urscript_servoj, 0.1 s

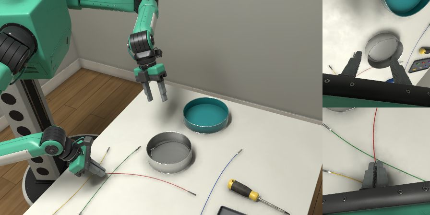R joints -41 39 29 135 -132 66 0, 362 -436 791, 54 11 -83, 19 -98 0, 5. L joints 83 1 -87 90 -110 73 150, 545 -201 930, 21 -33 -92, 83 -44 34, 59. Torso joints 599. Camera 731 -1185 1706, -13 76 -64, 99 10 -9
servoj([-0.7135, 0.6805, 0.4985, 2.3550, -2.3018, 1.1531, -0.0040]) # right
rq_move(244) # right
servoj([1.4402, 0.0185, -1.5177, 1.5625, -1.9125, 1.2777, 2.6159]) # left
rq_move(117) # left
set_torso([0.599])

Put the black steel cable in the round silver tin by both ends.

servoj([-0.5687, 0.6092, 0.3351, 2.4182, -2.5608, 1.2908, 0.2518]) # right
rq_move(255) # right
